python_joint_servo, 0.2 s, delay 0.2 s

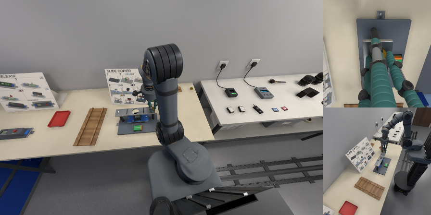R joints -28 18 8 128 -13 51 49, 457 113 153, 0 0 -100, -81 -59 0, 27. Torso joints 796. Base. Head -13 54. Camera 12 151 761, 58 -14 -80, -23 -97 0
arm.servo_j([-0.480, 0.322, 0.145, 2.234, -0.235, 0.894, 0.859])
arm.gripper.move(0.027)
torso.move(0.796)
base.move(0.000, 0.000, 0.000)
head.move(-0.233, 0.935)

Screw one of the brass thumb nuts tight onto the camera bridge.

arm.servo_j([-0.616, 0.523, 0.169, 2.201, -0.237, 0.899, 1.656])
arm.gripper.move(0.023)
